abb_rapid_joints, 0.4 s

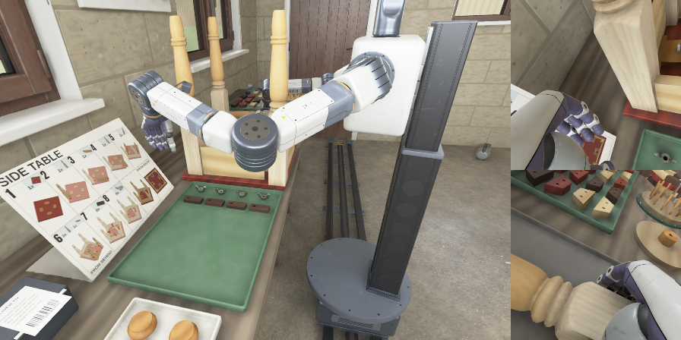R joints 53 46 -55 71 25 -80 105, 670 -461 800, 25 5 -97, 21 -98 0, 74, tips 15 2 124, 21 91 126, 4 91 125, -12 91 121, -27 93 108. L joints 60 56 -41 75 87 -81 -20, 606 384 952, -16 -9 -98, -83 55 9, 32, tips 15 -23 124, 21 -70 125, 4 -70 125, -12 -71 121, -28 -73 109. Torso joints 646. Base. Camera 16 981 1284, 39 -79 -47, -90 -43 -3
T_ROB_R: MoveAbsJ [53.0,45.6,-55.2,71.3,25.3,-80.3,105.3], vmax, fine, tool0;
T_ROB_R: g_MoveTo 73.6;
T_ROB_R: Set_thumb [15.3,2.3,124.0];
T_ROB_R: Set_index [21.3,90.9,125.5];
T_ROB_R: Set_middle [4.5,90.9,125.3];
T_ROB_R: Set_ring [-12.2,91.5,121.4];
T_ROB_R: Set_little [-27.0,92.9,107.9];
T_ROB_L: MoveAbsJ [60.3,56.0,-41.0,75.4,87.5,-81.1,-19.6], vmax, fine, tool0;
T_ROB_L: g_MoveTo 32.0;
T_ROB_L: Set_thumb [14.9,-23.2,124.5];
T_ROB_L: Set_index [21.1,-70.1,125.4];
T_ROB_L: Set_middle [4.0,-70.4,125.0];
T_ROB_L: Set_ring [-12.5,-70.8,121.4];
T_ROB_L: Set_little [-27.9,-73.1,109.0];
Set_torso [646.3];
Set_base [0.0,0.0,0.0];

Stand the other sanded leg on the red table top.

T_ROB_R: MoveAbsJ [52.9,45.6,-55.2,71.3,25.3,-80.2,105.4], vmax, fine, tool0;
T_ROB_R: g_MoveTo 41.6;
T_ROB_R: Set_thumb [15.4,15.5,124.6];
T_ROB_R: Set_index [21.3,77.1,125.6];
T_ROB_R: Set_middle [4.5,76.3,125.4];
T_ROB_R: Set_ring [-12.2,76.8,121.4];
T_ROB_R: Set_little [-27.4,93.7,108.0];
T_ROB_L: Set_thumb [14.9,-22.6,124.4];
T_ROB_L: Set_middle [4.0,-70.4,124.9];
T_ROB_L: Set_ring [-12.7,-71.6,121.6];
T_ROB_L: Set_little [-27.9,-73.3,109.0];
